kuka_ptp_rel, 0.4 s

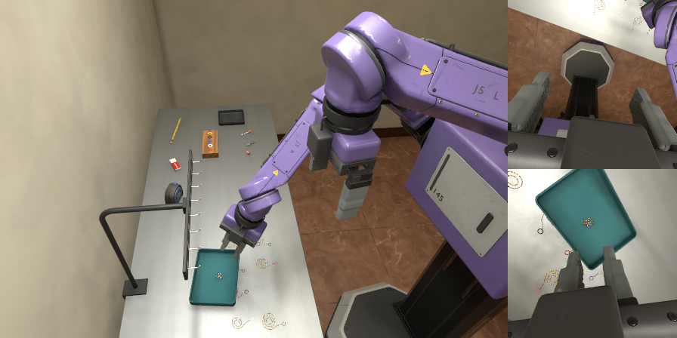R joints 133 -5 15 86 141 37 155, 617 -132 130, 33 -5 -94, 73 -63 29, 26. L joints 156 -5 36 56 35 -127 78, 479 30 493, 0 0 -100, 0 -100 0, 94. Torso joints 739. Camera 689 346 880, -19 -69 -70, -97 25 0

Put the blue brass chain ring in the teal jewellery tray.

R: PTP_REL {A1 1.38, A2 0.31, A3 0.34, A4 1.00, A5 -0.12, A6 0.55, A7 -0.11}
L: PTP_REL {A1 0.07, A2 0.03, A3 0.01, A4 0.11, A5 -0.03, A6 0.06, A7 -0.02}
